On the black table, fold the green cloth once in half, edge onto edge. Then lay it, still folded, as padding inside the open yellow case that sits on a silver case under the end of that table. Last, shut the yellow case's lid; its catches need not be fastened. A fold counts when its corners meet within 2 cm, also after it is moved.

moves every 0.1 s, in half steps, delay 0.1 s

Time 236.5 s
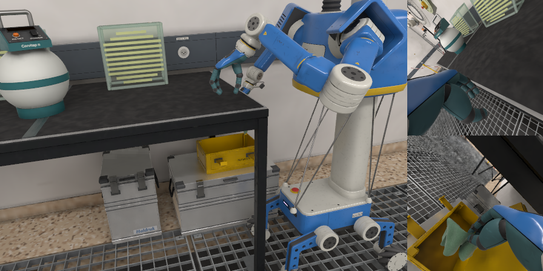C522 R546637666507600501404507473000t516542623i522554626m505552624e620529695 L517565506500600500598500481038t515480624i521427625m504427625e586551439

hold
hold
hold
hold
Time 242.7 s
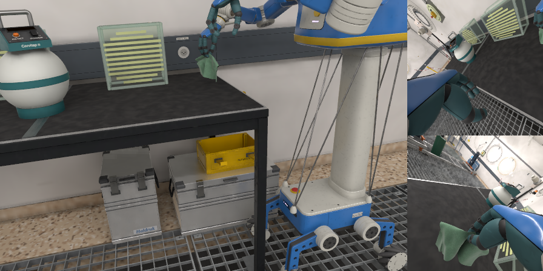C522 R500548604488599493418486445000t516542623i522554625m505552624e576517684 L517518506499600500598500481038t515480624i521427625m504427625e586504439

R419500449487504524500
R418502455487506526500
R416504458487508524500
R417504460487508524500
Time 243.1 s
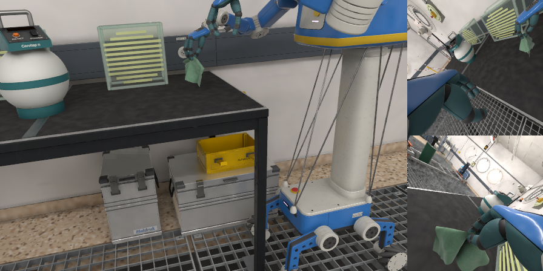C522 R482549594472595484420468450000t516542623i522554625m505552624e568529674 L517518506500600500598500481038t515480624i521427625m504427625e586504439

R415502460487508526500
R415502460487508526500
R414504458487508526500
R417504460487506526500
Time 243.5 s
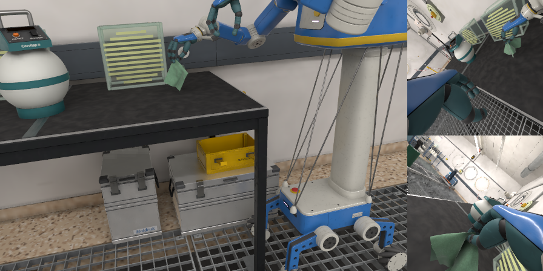C522 R463549585456587478424450458000t516542623i522554625m505552624e561539660 L517518506500600500598500481038t515480624i521427625m504427625e586504439

R417506460487506526500
R417506462487508524500
R419506463487508524500
R424504467488508522500
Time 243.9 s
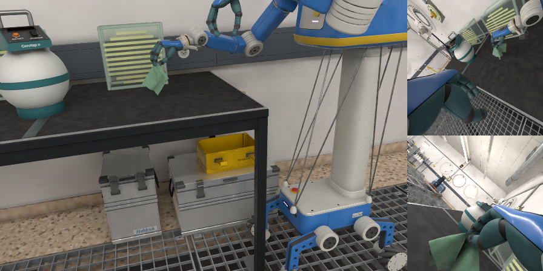C522 R445550575441576472432435466000t516542623i522554625m505552624e555545643 L517518506499600500598500481038t515480624i521427625m504427625e586504439

R443504475490506517500
R462502484493504511500
R483500494497502506500
hold
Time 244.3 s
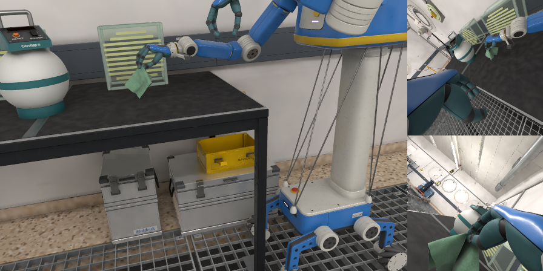C522 R433551570433568470438426472000t516542623i522554625m505552624e552546633 L517518506500600500598500481038t515480624i521427625m504427625e586504439

R502498504
hold
hold
hold
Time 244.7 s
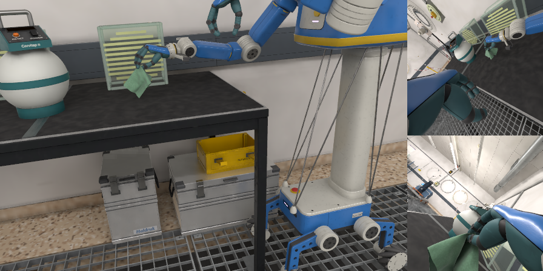C522 R433551570432567470439426473000t516542623i522554625m505552624e552546633 L518518506499600500598501481038t515480624i521427625m504427625e586504439

R500496502
hold
hold
R502496502
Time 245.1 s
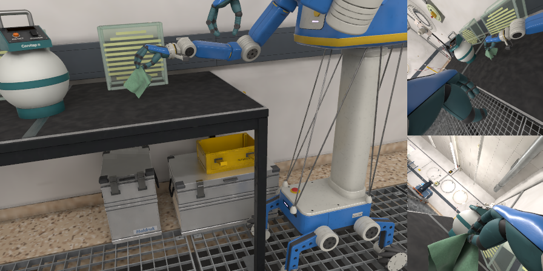C522 R433551570432567470439426473000t516542623i522554625m505552624e552546633 L517518506500600500598500481038t515480624i521427625m504427625e586504439

hold
hold
hold
hold
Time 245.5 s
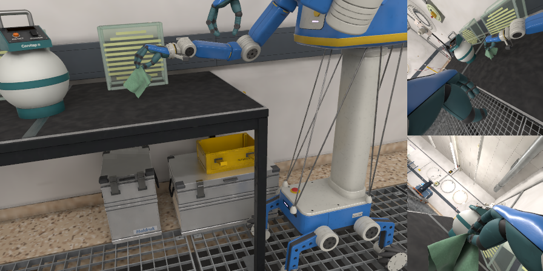C522 R433551571432567470439426473000t516542623i522554625m505552624e552546633 L517518506500600500598500481038t515480624i521427625m504427625e586504439

hold
hold
hold
R504504502497500504500
R506514501495500511500
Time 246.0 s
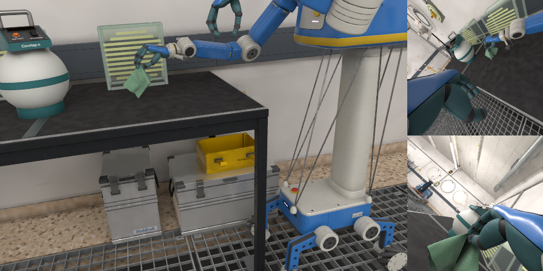C522 R433551571432567470439425473000t516542623i522554625m505552624e552546633 L517518506500600500598500481038t515480624i521427625m504427625e586504439

R510522503494500515500
R513526505492502517500
R525530507494502515500
R535532510495500511500
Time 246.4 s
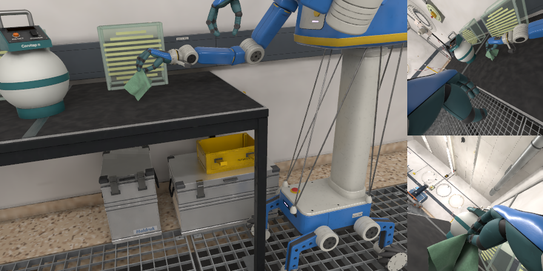C522 R434556571425558467447418477000t516542623i522554625m505552624e559552628 L517518506500600500598500481038t515480624i521427625m504427625e586504439

R544528513
R546526515
R548526514500500498500
R548524516502500496500
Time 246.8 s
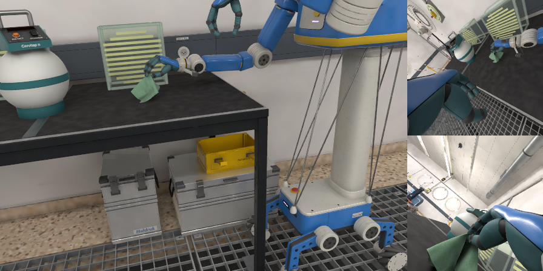C522 R443562573424555466450416478000t516542623i522554625m505552624e568556630 L517518506500600500598500481038t515480624i521427625m504427625e586504439

R548522516503500494500
R548522516503500494500
R540516513502500496500
R531512510502500496500
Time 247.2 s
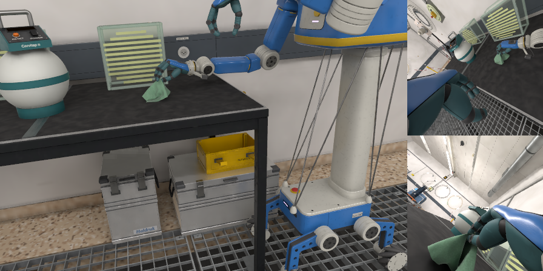C522 R453568577426559468446419477000t516542623i522554625m505552624e577559634 L517518506500600500598500481038t515480624i521427625m504427625e586504439

R517506504
R508502501
hold
hold
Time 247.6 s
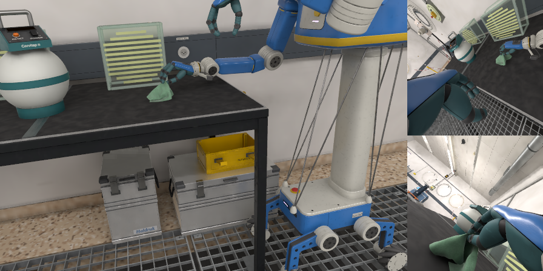C522 R456569577427560468445420476000t516542623i522554625m505552624e579559634 L517518506500600500598500481038t515480624i521427625m504427625e586504439

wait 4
R502496500
hold
hold
hold
R502490500 L501502506504496500500
R504484500 L497508510510492501500t500499500i500501500
R506478499502500498500 L494518515518486502500
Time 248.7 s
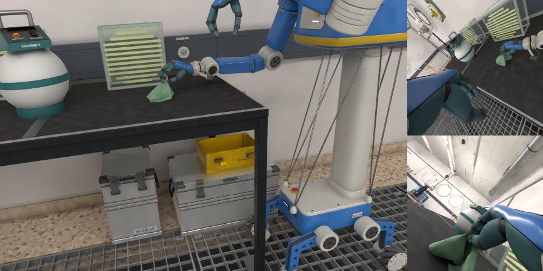C522 R456568577427560468445420476000t516542623i522554625m505552624e579559635 L517519507499600503599501483038t515480624i521427625m504427625e586505440

R506474499 L490524519522482501500
R506470499502500498500 L489530525526478501500t501495500i500503500m500501500
R508468499500500498500 L487532528530476502500t500501500i499500500m500499500
R508470497500498496500 L487534528530476502500t500496500i500503500m500502500
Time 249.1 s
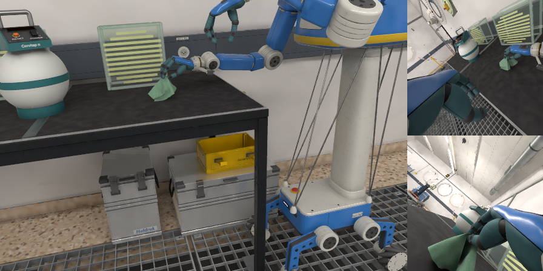C522 R457563577428562469443421475000t516542623i522554625m505552624e578558636 L514525512497598521600504499034t515477624i521429625m504427625e588514442

R510468497502498496500 L487534528530474502500t500501500i500501500m499500500
R511468495 L487536530530474502500t500496500i500503500m500501500
R511470495502500498500 L489534529530474502500t500501500i500499500
R513470494 L489534527530476502500m500502500
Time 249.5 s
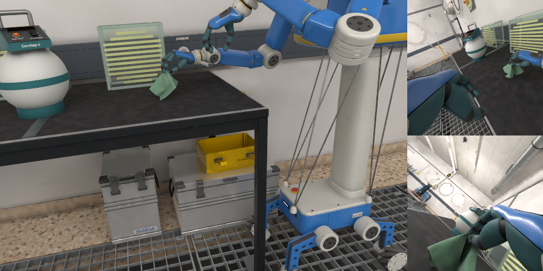C522 R459557576430564469442423474000t516542623i522554625m505552624e578558638 L511532519490591541598503518031t515475624i521431625m504428625e592526447

R515468494502500498500 L487536528531476504500
R519472492502500496500 L483538530531476506500
R521472489502500496500 L479536531529476511500
R523474489 L476536533530478515500
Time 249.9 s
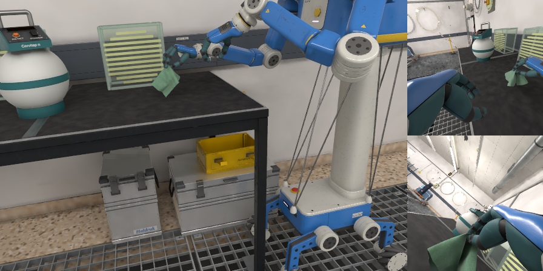C522 R462552574431566469440425473000t516542623i522554625m505552624e578558639 L507540526478579557594501535033t515477624i521429625m504430625e597538455

R525474489502500498500 L474536533530480517500
R525474489502500498500 L472538534528480519500
R525474489502500496500 L470538534528480519500
R525476489 L470538536528480519500
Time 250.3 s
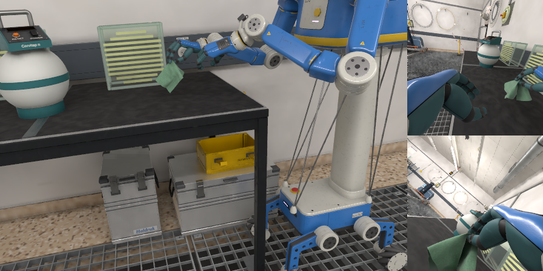C522 R467547572433568470438426473000t516542623i522554625m505552624e579558638 L500547533460562568588504548033t515477624i521429625m504430625e605551468

R525476489502500496500 L470538536530478519500
R525476489e498500500 L470538536530478519500
R523476489502500498500 L472536534528478519500
R521480489502500498500 L474534531526480517500e523526588
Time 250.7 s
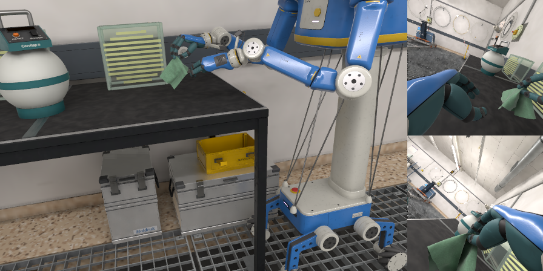C522 R472543570434569471437428472000t516542623i522554625m505552624e579558638 L492555540443541571579503561033t515477624i521429625m504430625e612561488

R519482492 L477530529524484513500e512516571
R515484492500500498500 L483522522517488510500e507510558
R509488493 L490514513511492507500e508508549
R505492495 L497506506e506504530
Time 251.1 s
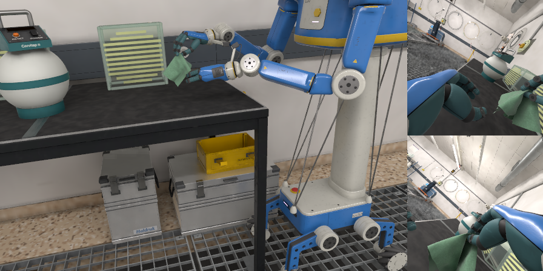C522 R474540568435571471435429472000t516542623i522554625m505552624e579559637 L488560545434527570573500568033t515477624i521429625m504430625e614563501

L500500502502498502500e501500512
hold
hold
hold
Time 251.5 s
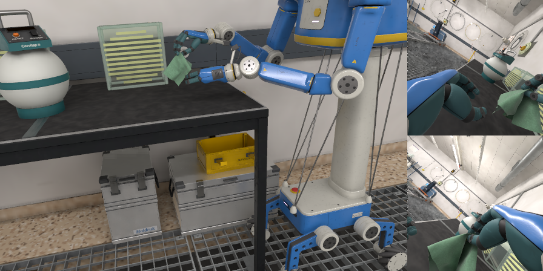C522 R474540568435571471435429472000t516542623i522554625m505552624e579559637 L487560546433526570572500569033t515477624i521429625m504430625e615563502

L502496498
hold
R504498498 L502494496
hold
hold
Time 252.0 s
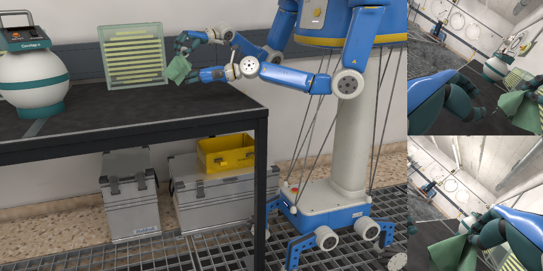C522 R475540568435571471435429472000t516542623i522554625m505552624e579559636 L487560545433526570572500569033t515477624i521429625m504430625e615563502

hold
R502496500
hold
hold
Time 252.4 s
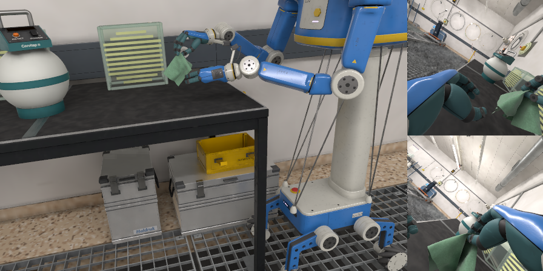C522 R475540568435571471435429472000t516542623i522554625m505552624e579559636 L487560545433526570572500569033t515477624i521429625m504430625e615563502

hold
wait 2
Le491496473
Le479492446
Le472486431
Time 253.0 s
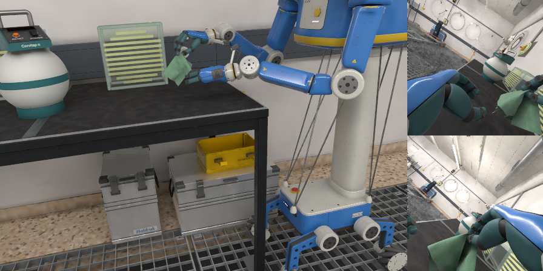C522 R475540568435570471435429472000t516542623i522554625m505552624e579559636 L487560545433526570572500569033t515477624i521429625m504430625e613562497

Le467480429
L502498500e461474428
Le457468429
Le456464435
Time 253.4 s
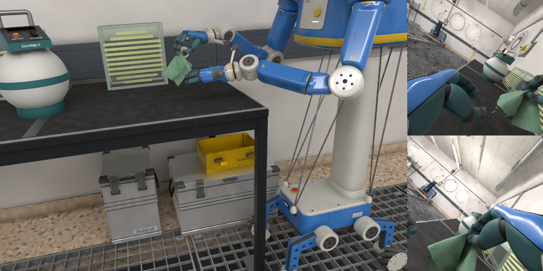C522 R475540568435571471435429472000t516542623i522554625m505552624e579559636 L487560545433526570572500569033t515477624i521429625m504430625e605558482

L495502509500496500500e464478472
L486508520500492500500
L478514537500486500500
L471516546500482500500
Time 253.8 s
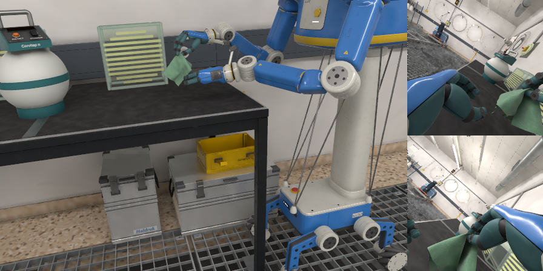C522 R475540567435571471435429472000t516542623i522554625m505552624e579559636 L484562548429526566568500573033t515477624i521429625m504430625e600556484

L469516546500484500500e473508576
L468514538498490500500
L469512528
L469508524500498500500
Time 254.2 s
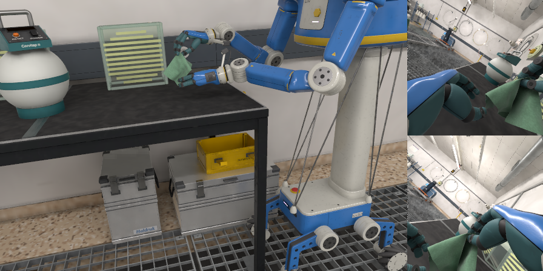C522 R474540568435571471435429472000t516542623i522554625m505552624e579559636 L477565557424526560562501578033t515477624i521429625m504430625e594557497

L474506521
L478504521
L487502512
hold
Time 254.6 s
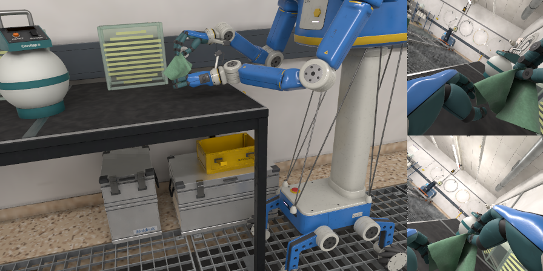C522 R475540568435570471435429472000t516542623i522554625m505552624e579559636 L472567561424526560562501579033t515477624i521429625m504430625e590555502

hold
L502496498
hold
hold
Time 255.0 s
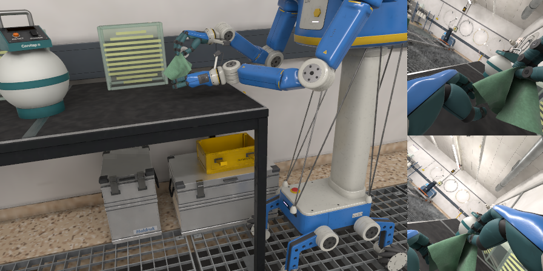C522 R475540568435570471435429472000t516542623i522554625m505552624e579559636 L472567561424526560562501579033t515477624i521429625m504430625e590555502

hold
hold
hold
hold
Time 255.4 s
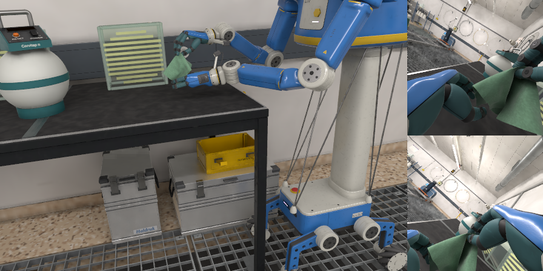C522 R475540568435571471435429472000t516542623i522554625m505552624e579559636 L472567561424526560562500579033t515477624i521429625m504430625e590555502

Lt500491500i500505500m500505500
hold
Lt500496500i500505500m500505500
Lt500497500i500505500m500505500
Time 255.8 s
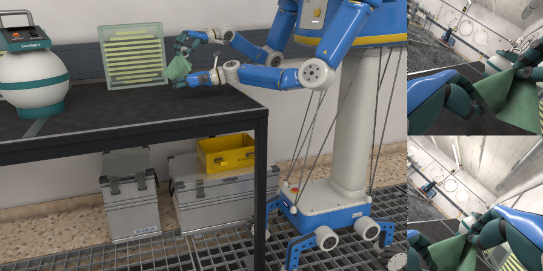C522 R475540568435571471435429472000t516542623i522554625m505552624e579559636 L472567561424526560562500579021t515470624i521434625m504434625e590555502

Lt500501500i500501500m501500500
Lt501493499i500504499m500501500
Lt500498500i500502500m500502500
Lt501493498i500506499m500504499
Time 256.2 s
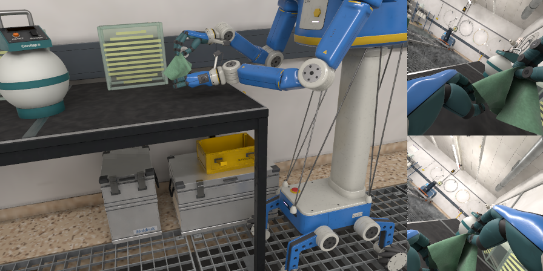C522 R475540568435571471435429472000t516542623i522554625m505552624e579559636 L472567561424526560562500579014t516467624i521438625m504437625e590555502

Lt499501500i500501500m500502500
Lt500494499i500504499m500502500
Lt499500502i500502501m500503501
Lt500499501i500503501m500504500
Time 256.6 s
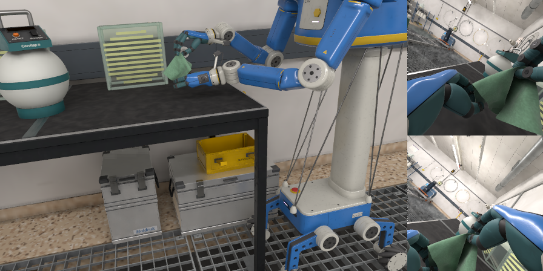C522 R475540568435571471435429472000t516542623i522554625m505552624e579559636 L472567561424526560562500579007t515463624i521442625m504440625e590555502

Lt500498501i500503501m500505500
Lt500495500i500506500m500505500
Li500506500m500505500
Lt500495500i500507499m500505500
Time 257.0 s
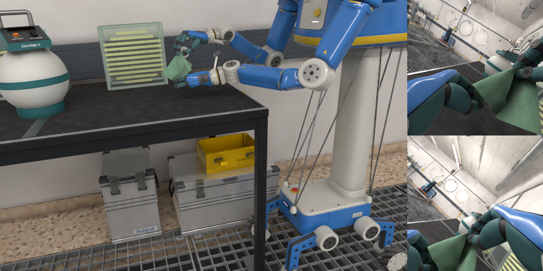C522 R475540568435570471435429472000t516542623i522554625m505552624e579559636 L472567561424526560562500579000t515461625i521446626m504446625e590555502

Lt500494500i500507498m500505500
Lt500493500m500505500
Lt500493498m500502499
Lt502482493i498513495m500506497
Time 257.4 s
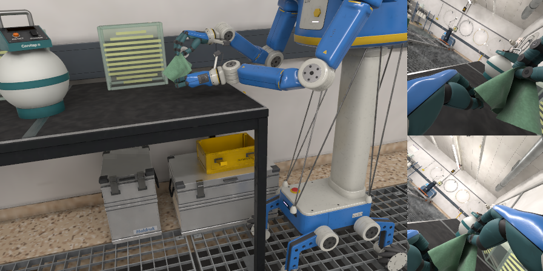C522 R475540568435571471435429472000t516542623i522554625m505552624e579559636 L472567561424526560562500579000t514460626i522448626m504449626e590555502

Lt503471488i497520491m501511494
Lt504467486i497522490m501511495
hold
hold
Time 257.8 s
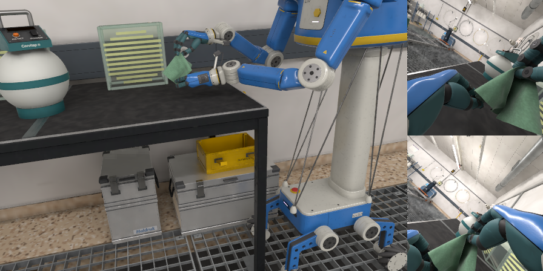C522 R475540568435571471435429472000t516542623i522554625m505552624e579559636 L472567561424526560562500579000t514460626i522450626m504453625e590555502

hold
hold
L504488485498502496500
L506480469495506495500
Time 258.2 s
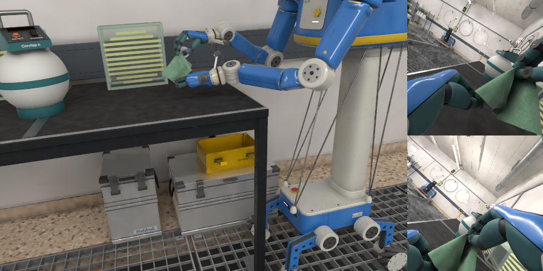C522 R475540568435570471435429472000t516542623i522554625m505552624e579559636 L472567560425527560562500578000t514460626i522450626m503453625e590555501

L507474457495508493500e493488440
L507472455493510491500
L505468461491510489500
L504466467486512488500
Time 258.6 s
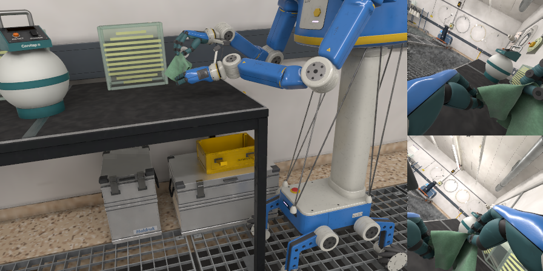C522 R475540568435570471435429472000t516542623i522554625m505552624e579559636 L473562552431535563567500574000t514460626i522450626m503453625e588552489

L503462473484514486500
L503462475484514486500
L503460475484514484500
L503460473482514484500e461444444
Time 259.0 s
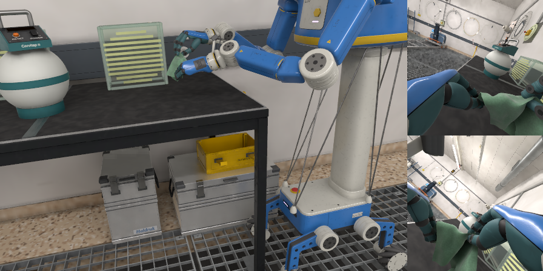C522 R475540568435570471435429472000t516542623i522554625m505552624e579559636 L474555547441549564574500567000t514460626i522450625m503453625e582544477

L501458476482514484500e462440448
L501462478482514486500e465440456
L502462484482514486500
L500460486482514486500
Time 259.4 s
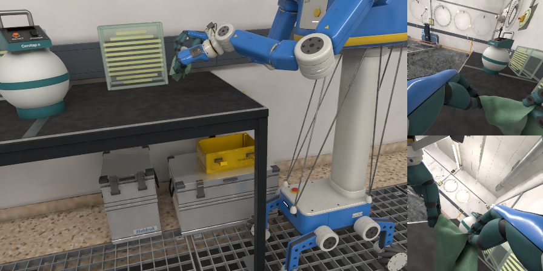C522 R475540568435570471435429472000t516542623i522554625m505552624e579559636 L474548542453563562580501560000t514460626i522450625m503453625e575532468

L501460494480514486500
L500460500480514488500
L500460502481514490500
L498460502480516488500
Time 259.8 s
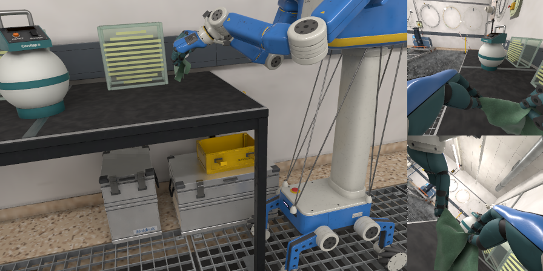C522 R475540568435571471435429472000t516542623i522554625m505552624e579559636 L474541541465574557586501551000t514459626i522450625m503453625e568521465

L498462504480516488500
L498462504478514488500
L500462502479514490500e468446506
L500460504481514490500e471446508
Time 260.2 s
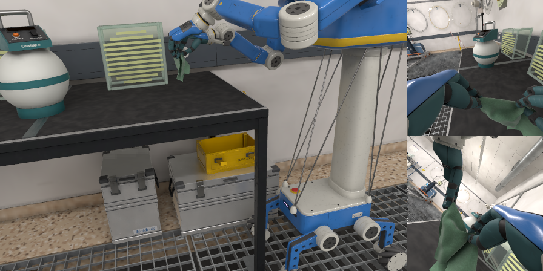C522 R475540568435571471435429472000t516542623i522554625m505552624e579559636 L474534542477585548591501541000t514459626i522450625m503453625e561511465

L499462508481512490500e471450513
L500464514479512490500
L498466516477512493500
L498464518477512493500
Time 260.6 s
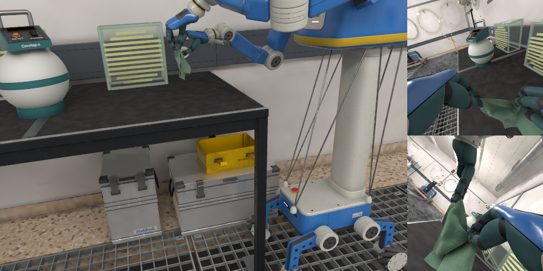C522 R475540568435570471435429472000t516542623i522554625m505552624e579559636 L474528543487592537594500533000t514459626i522450625m503453625e555501469

L498466520477512493500
L500466518477512493500
L502472516481510494500
L501480510488506497500
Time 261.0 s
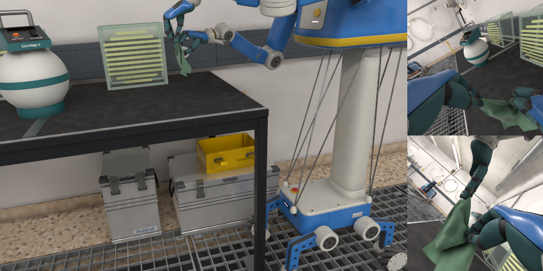C522 R475540568435570471435429472000t516542623i522554625m505552624e579559636 L474522547494597523597500525000t513458625i522451625m503453625e550492476

L500490504
L502492500498502500500
hold
hold
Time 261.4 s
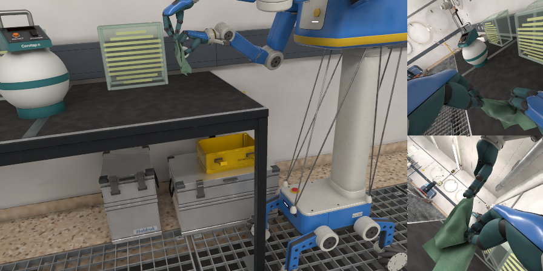C522 R475540568435570471435429472000t516542623i522554625m505552624e579559636 L474521547495598520597500524000t513458625i522450625m503452625e550491477

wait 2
Rt501507497i499494497m500502499
Rt500493500i499506499m500511501
Rt500484501i499514500m500516501
Rt500481502i499515501m500514502
Rt500487502i500511501
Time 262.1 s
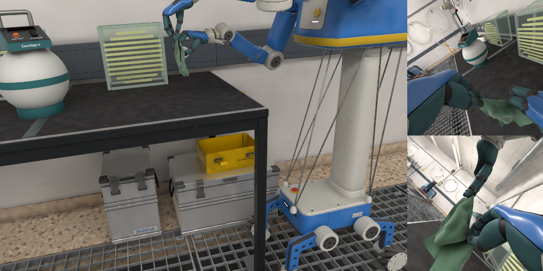C522 R475540568435571471435429472016t516532623i521563625m505564625e579559636 L473521547495598520597500524000t513458625i522451625m503453625e550491477

Rt500495500i500504500
Rt500499500
hold
hold
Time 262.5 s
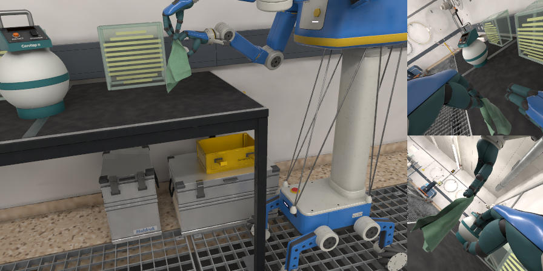C522 R475540568435571471435429472030t515524624i521569625m504569626e579559636 L474521547495598520597500524000t513458625i522451625m503452625e550491477

R504496502t500497500i500503500m500504500
R508488513
R510480529502500500500t500496500i500504500m500504500
R512480547503498496500i500502500
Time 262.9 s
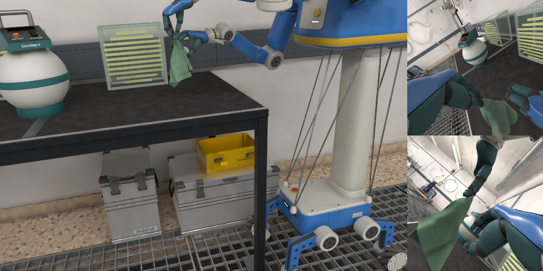C522 R475539570435571471435429472035t515522624i521572625m504572626e580558639 L473521547495598520597500524000t513458625i522451625m503452625e550491477

R511484561505494489500t500499500i500501500m500500499
R509490571508490485500i500499500
R507496576510490481500t500502500
R507498562508492483500t500501500 L502498500
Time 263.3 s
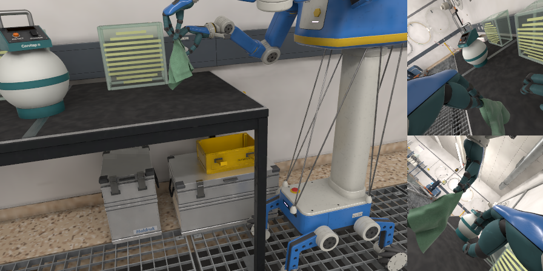C522 R477537583443577472431436465038t515520624i521573625m504573625e578549657 L474521547495598520597500524000t513458625i522451625m503452625e550491477

R507498543507494487500
R504496520
R502496504502498498500
hold
